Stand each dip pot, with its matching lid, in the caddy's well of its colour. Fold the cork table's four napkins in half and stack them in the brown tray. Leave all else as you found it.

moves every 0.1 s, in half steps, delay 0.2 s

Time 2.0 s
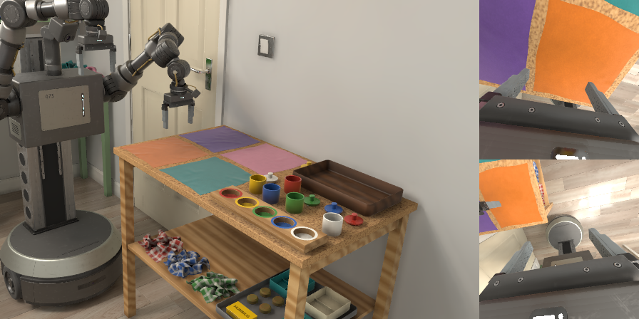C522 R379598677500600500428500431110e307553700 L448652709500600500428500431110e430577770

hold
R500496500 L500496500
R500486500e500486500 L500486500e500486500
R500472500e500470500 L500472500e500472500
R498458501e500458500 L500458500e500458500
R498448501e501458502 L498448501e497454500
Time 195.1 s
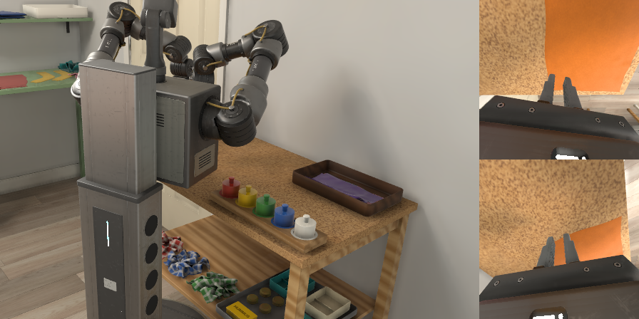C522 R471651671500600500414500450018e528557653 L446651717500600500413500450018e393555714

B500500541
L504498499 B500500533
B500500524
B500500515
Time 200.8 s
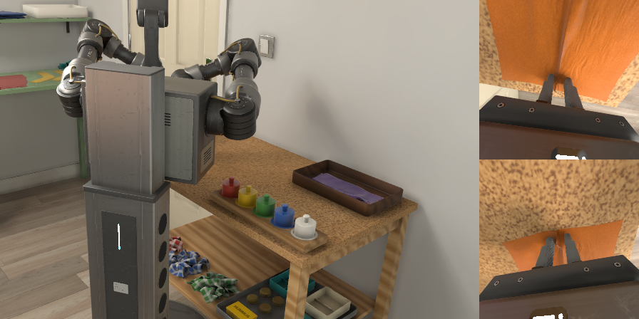C522 R454675676500600500425500434021e508576680 L421675716500600500425500434021e370571711

R502504499500500500497 L501504502500500500497
R502504499499500498491 L501504502500500500491
R500504500499500498492 L498504501500500500492
R500504500500500500495 L498504501500500500495
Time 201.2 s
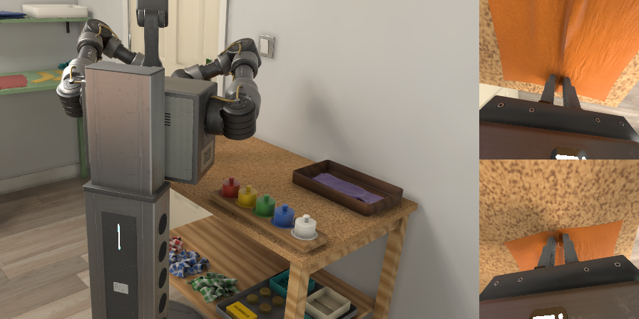C522 R454675676500600500425500434016e508576680 L421675716500600501425500434016e370571711

hold
hold
hold
R502494499 L498494501
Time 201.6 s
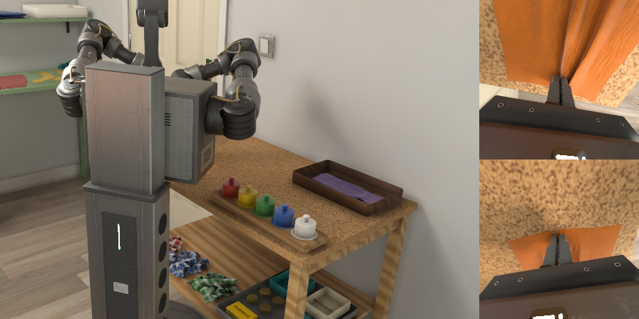C522 R454675676500600501425500434004e507576680 L421675716500600501425501434003e370572711

R502482499 L498480501
R502466499e504468489 L498466501
R502454499e506458485 L499454498
R502446499 L499444498
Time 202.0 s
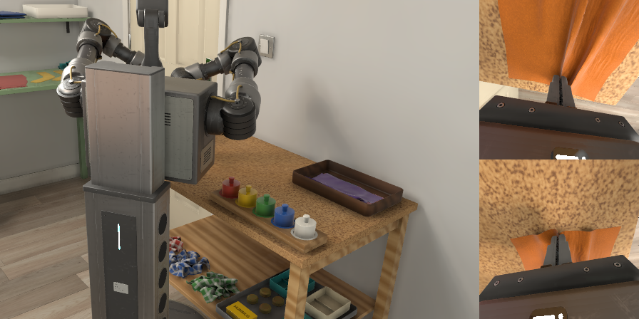C522 R454673676500600500425500434002e508575679 L421673716500600500425500434003e369570710

R501438502 L499438498
R501430502 L498430501498500501500e490450472
R503424500 L499422498e492446468
R503418500 L499416498e490446466
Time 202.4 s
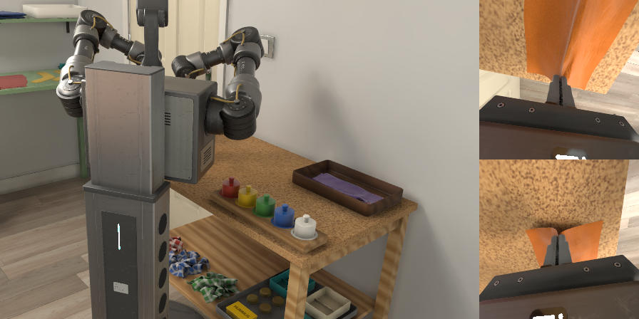C522 R454661677500600500425500434002e510566676 L421661716500600500425501434003e367563707

R503416500 L502416499e490450466
R510420502499498498500 L507420502
R519430505499496498500 L514428501500498500500
R533446512499490498500 L517446499500490500500
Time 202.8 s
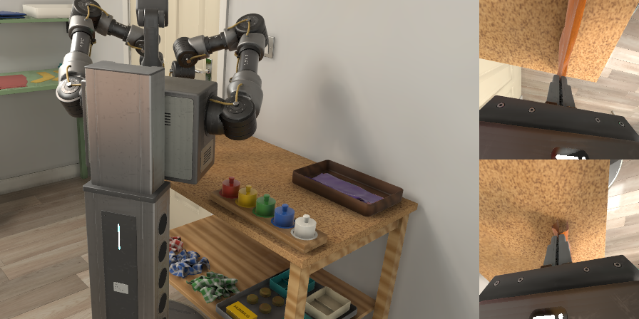C522 R455644677500600501425500434002e513555669 L421644716500600500425500434003e365552700

R542464517500484500500 L519466495498482501500
R549480522500480500500 L523480494498478501500
R556486524500478500500 L529484494500478500500
R559488524499478498500 L532488494501478502500
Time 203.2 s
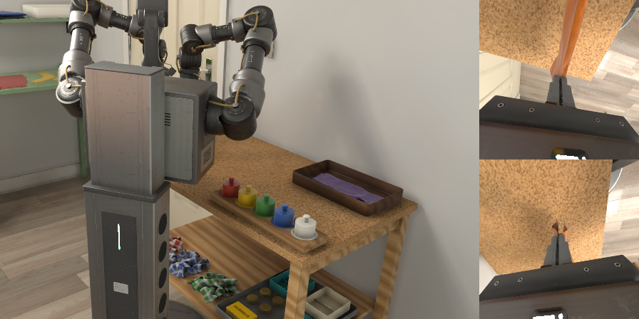C522 R462634679500600501431500428002e519548663 L424634715500600499431500428003e366547696

R559488524499478498500 L533488493501478502500
R559488524500478500500 L535490492500478500500
R557488525500478500500 L535490492500478500500
R559488527500478500500e532490479 L538488492500478500500e532492494
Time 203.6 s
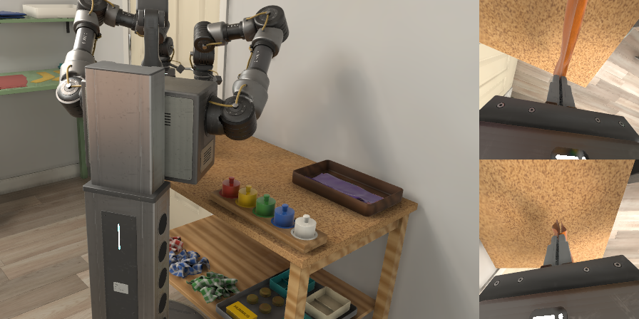C522 R473632684500600500443500418002e528547660 L431631714500600500443500418003e372545696

R556488526500478500500 L538488492500478500500e533492493
R555488525502478499500 L536488491500480500500e530494496
R550488523502480499500 L534490490500480500500e529498497
R545490523499482498500 L530490493500482500500e527498498
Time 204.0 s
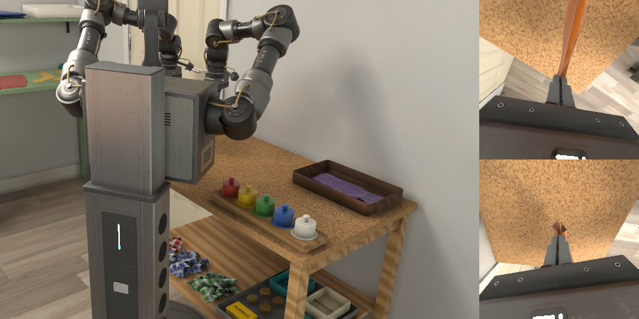C522 R485629690499600500457500410002e536545655 L438629712500600500457500410003e378544695

R538492521499484498500 L526492494500484500500e524498498
R531494516500486500500 L523494494500486500500e522498498
R526494512502490499500 L519496495500488500500
R519496510502492499500 L515496496500492500500
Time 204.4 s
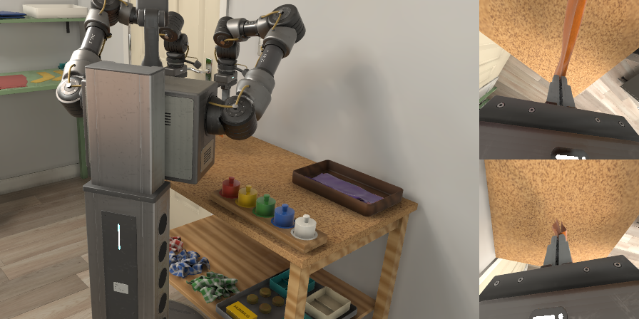C522 R494627694500600500469500405002e539545653 L445627711500600500468500405003e384544695

R514496507 L509496498500496500500
R507498505500498500500 L504498499
L500498500500498500500
L500500500
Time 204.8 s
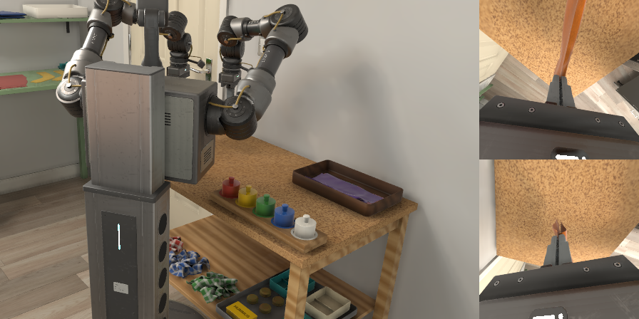C522 R497626696500600500473500404002e541544652 L447626710500600500473500404003e387544694

hold
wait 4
R499500498
hold
hold
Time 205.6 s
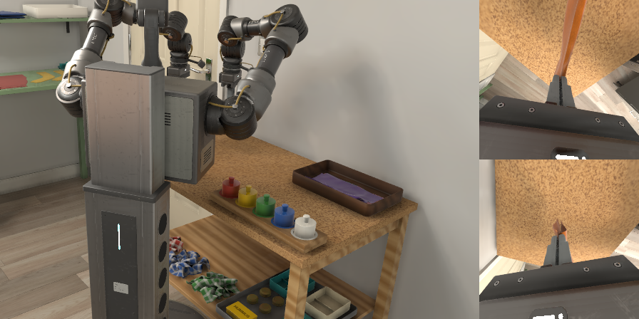C522 R497626696500600500473500404002e541545652 L448626710500600500474500404003e387544694

R500500500
hold
B500500498
R500500500 B500500492
B500500482
B500500472
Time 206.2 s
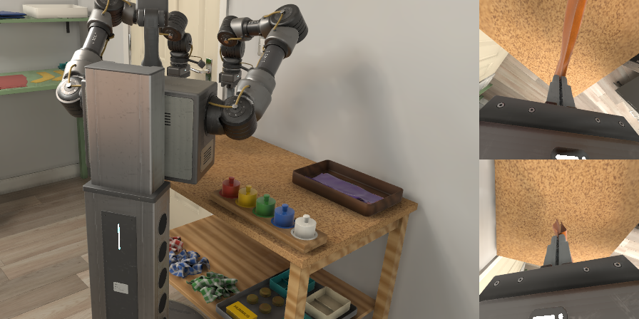C522 R498627696500600500473500404002e541545652 L448627710500600500473500404003e387544694

R504500499 B500500463
B500500455
L502498499 B500500448
L502498499 B500500440
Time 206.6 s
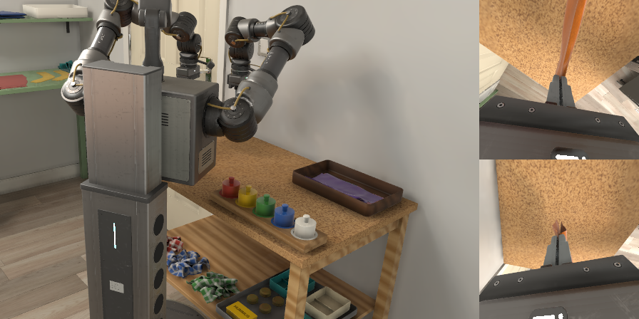C522 R507627690500600500465500406002e546545644 L459627709500600500465500406003e395544698

R500500497 B500500434
L502500499 B500500428
L502500499500502500500 B500500424
R502498499 B500500421
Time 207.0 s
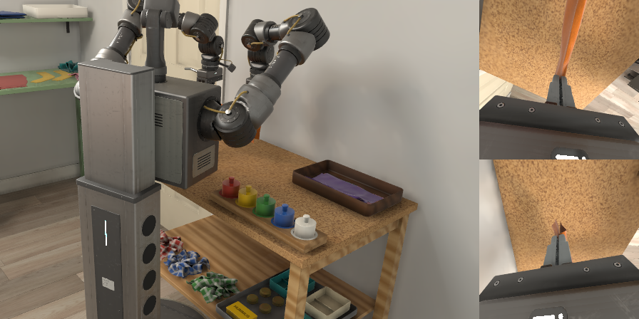C522 R524627675500600500448500414002e553545624 L480626703500600499448500414003e415544703

B500500418
B500500416
R500500497 B500500418
B500500419
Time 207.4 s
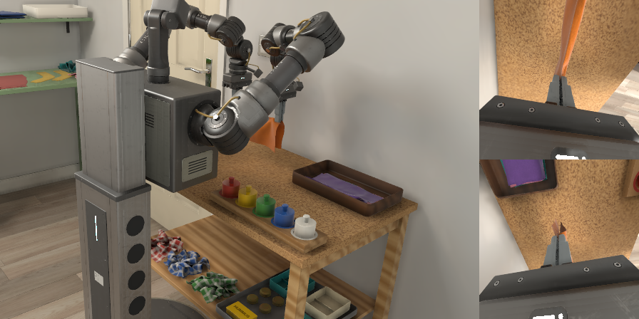C522 R542626652500600500429500429002e558545596 L506626689500600499429499430003e442544705

B500500419
B500500422
B500500427
B500500433
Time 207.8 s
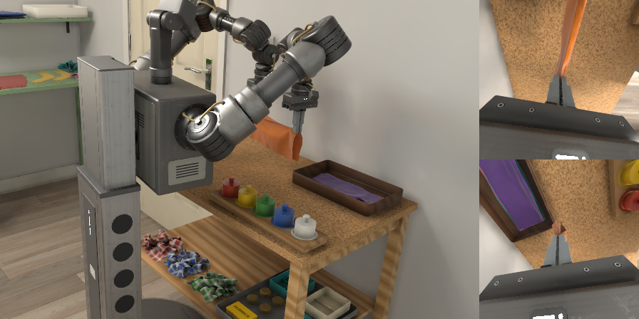C522 R554627625500600500415500448002e556545566 L528626669500600499414499449003e470544700

B500500438
B500500445
B500500454
R500500503 B500500461
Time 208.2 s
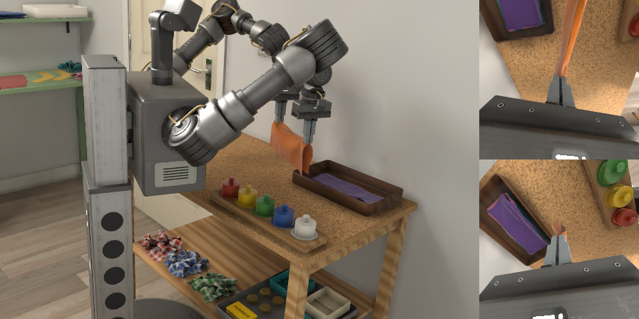C522 R559627601500600500406500466002e549545542 L542626650500600500406499466003e492544691

B500500471
L498500504 B500500480
B500500489
R500500503 L498500504500498500500
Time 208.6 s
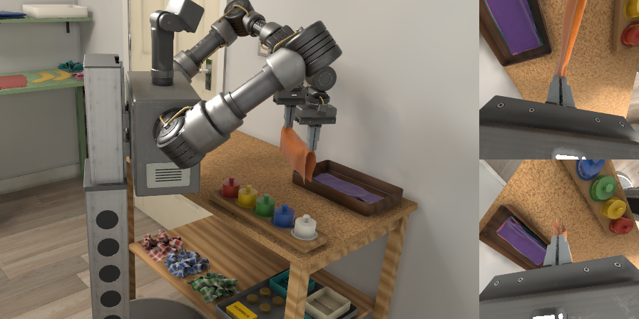C522 R559627588500600500403500476002e543545529 L547626638500600500403500476003e503544684

hold
hold
hold
hold
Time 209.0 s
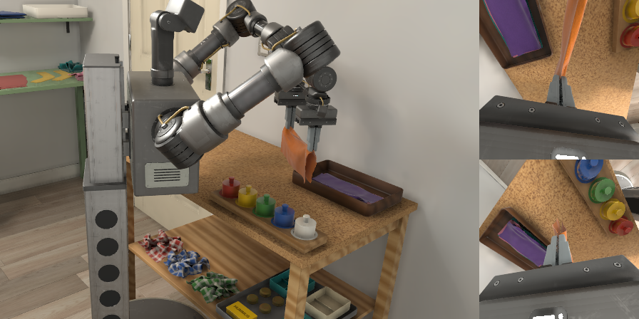C522 R559627587500600500403500477002e542545527 L548626638500600500403499477003e505544683

hold
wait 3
R508500504502498499500 L505500503502498499500
R519500507502496496500 L512498505502496496500
R527502511502494496500 L518498509502494496500
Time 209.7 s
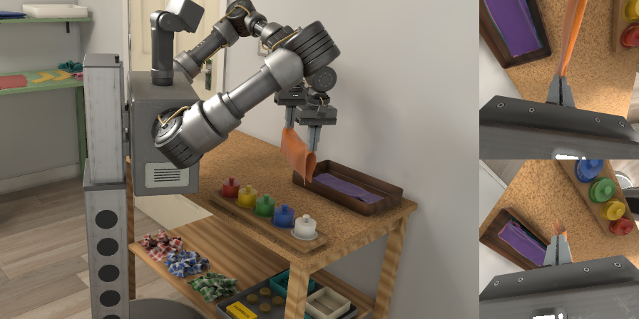C522 R559627587500600500403500477002e542545528 L548626638500600500403499477003e505544683

R531502513502494496500 L520500509503494495500
R537502513502494493500 L525500511503494495500
R544500515504492492500 L527498511505492493500
R548500517504490492500 L531498513504490492500
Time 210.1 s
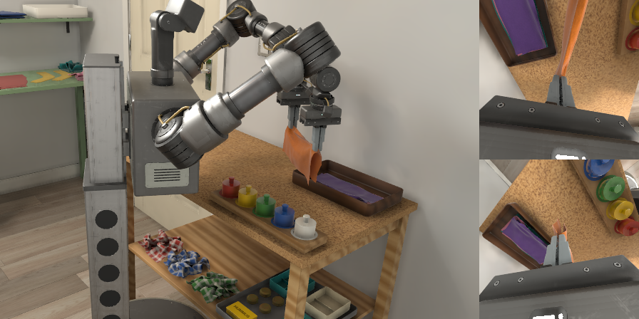C522 R564627589502600502404503473002e542545529 L551626639502600501404503473003e505544682

R553502521504490492500 L536500515505490491500
R558502522505488491500 L538500518505488491500
R563502526507488489500 L541500518507488489500
R564500527505488488500 L541500518507488489500
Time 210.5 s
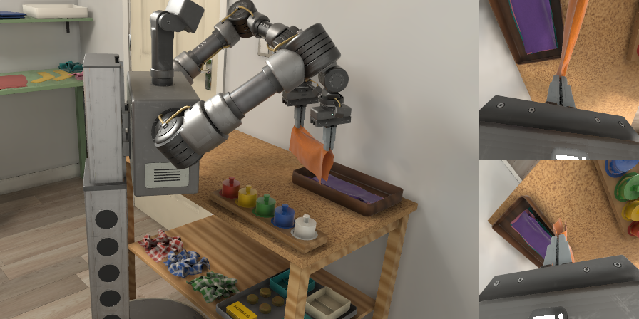C522 R574627593508600504406509468002e543547533 L557626642507600504406508467003e506545680

R566502529505486488500 L542500517507488489500
R566500529505486488500 L542498517507486489500
R567500527507486489500 L545498517505486488500
R566500526507488489500 L544500515505486488500e509504480
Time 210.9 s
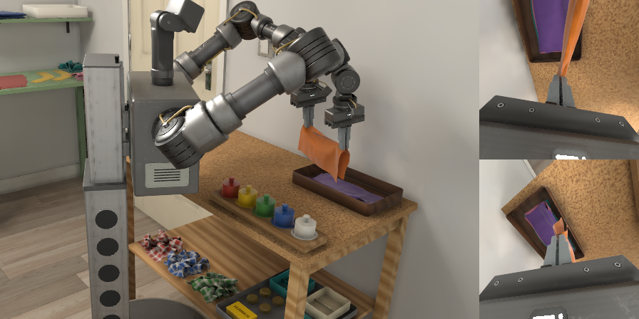C522 R587628598514599509410517460002e545549538 L566626645514599509410516460003e508546677

R566500529505488488500 L544500515507486489500e509504477
R566498529505488488500 L542500517507488489500e511508475
R566500529505486488500 L544502515507488489500e513512479
R566500529505486488500 L545502517505488488500e515514480
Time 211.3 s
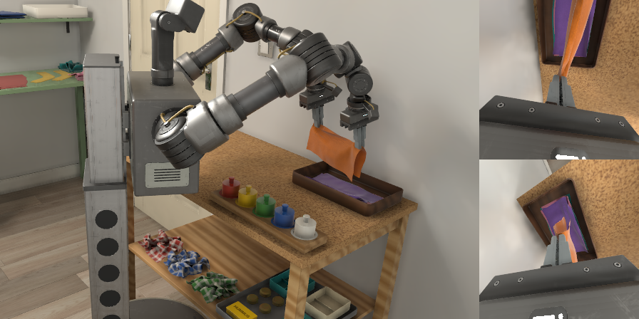C522 R601628604520597515416525452002e547553544 L575626648520597515416525452003e511547673

R564498530505488488500 L544502515505486488500e515514477
R559498527507488489500 L541502515507488489500
R555498525507488489500 L539502512507488489500
R548500523505490491500 L532504510505490491500
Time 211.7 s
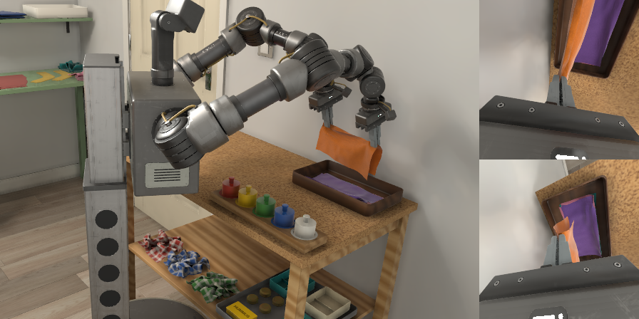C522 R614628610526594520423533446002e548559552 L584627652526594520423533445003e514550669

R541504518504492492500 L526506507504492492500
R533508517504492492500 L521508506505492493500
R524510514503494495500 L515514506503494495500
R518518509502496496500 L513520503
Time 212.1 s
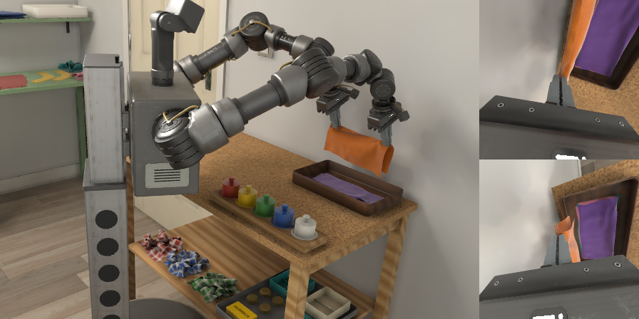C522 R624628614530592526429539441002e550565559 L591627654530592526429540442003e516553664

R515524506 L512524505500498497500
R509530505 L508528504
R504530502 L503532503
R500530500 L501528502
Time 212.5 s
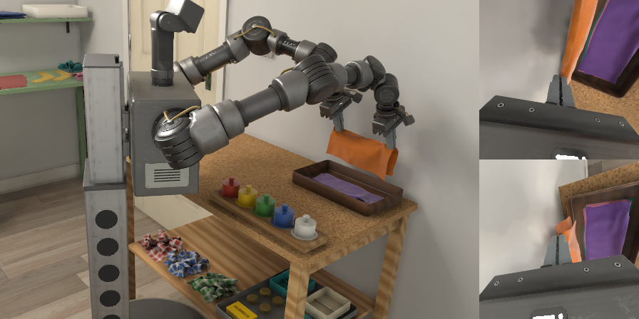C522 R629631616531591528432542439002e551569561 L594631655532591528432542440003e519556663

R499524498 L500524500
R500518500 L500520500
R500514500 L500516500
R500510500
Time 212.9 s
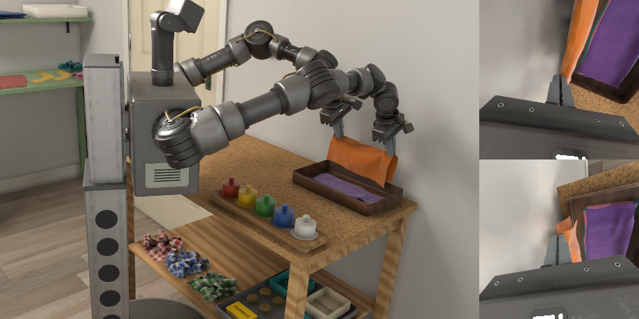C522 R629637617532591528432542440002e552572561 L595637655532591528432543440003e520560664

L499504498
hold
hold
hold
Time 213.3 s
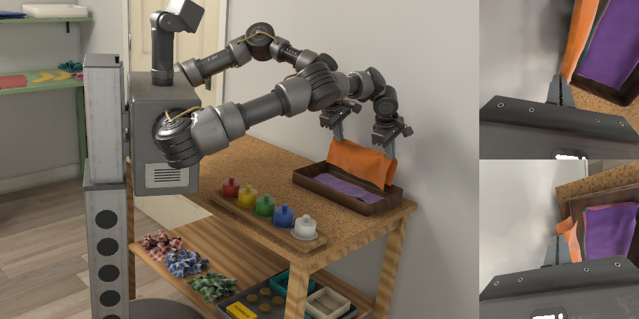C522 R629639617532591528432542440002e553573560 L595639655532591528432543440003e521561665

hold
hold
hold
hold
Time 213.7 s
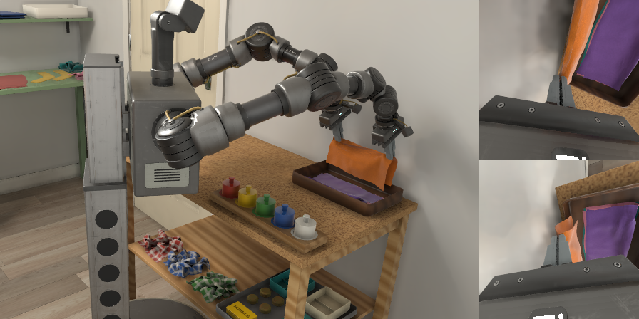C522 R629639617532591528432542440002e553573560 L595639655532591528432543440003e521561665

hold
R500506500501500502500 L498504501501500502500
R500514500 L498510501
R502518499501500502500 L500514500501500502500
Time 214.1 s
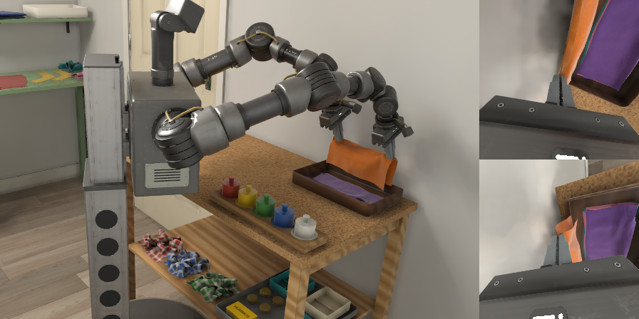C522 R629639617532591528432542440002e553573560 L595639655532591528432543440003e521561665

R502518499 L500516500501500502500
R500518500503500500500 L500514500
R499518498 L498514501501498502500
R499516498501500502500 L497512500
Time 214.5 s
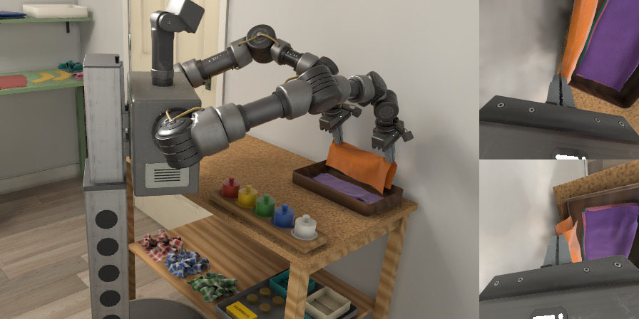C522 R629643617531591529432542440002e554575560 L595643655531591529432542440003e522563664

R497516497501500502500 L497514497501500502500
R492514494 L492512494
R487508487 L485510489e498492494
R483506483 L482506484e496490495
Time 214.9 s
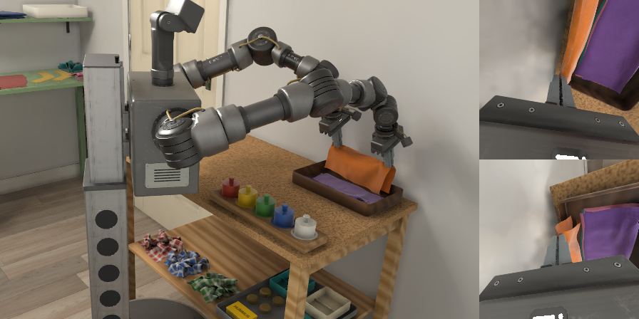C522 R629647616530591530432542441002e555577558 L595645655530591530432542440003e523564664

R479506481 L479506481
R480508483 L479508484
R482510484 L480510485
R480512483 L482514484
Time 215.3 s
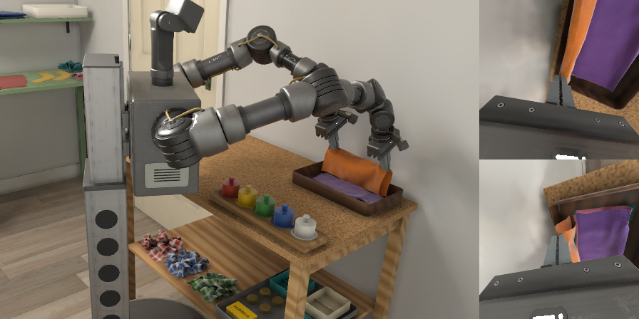C522 R625648613530590530432543441002e556574552 L591647651530591530432542440003e522563663

R479514481 L479518481
R481518480 L479520481
R479520481499500498500 L479522481
R478522479 L477524482
